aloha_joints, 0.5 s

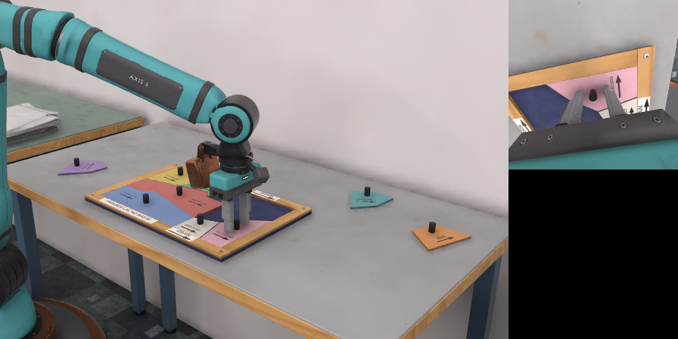R joints 71 3 110 0 67 -151, 258 -568 30, 0 0 -100, -98 18 0, 38. Camera -720 -1169 586, 81 46 -36, 50 -87 0
[1.237, 0.054, 1.925, 0.004, 1.162, -2.631, 0.34]

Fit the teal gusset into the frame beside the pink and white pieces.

[1.187, 0.094, 1.809, 0.004, 1.237, -2.580, 0.34]
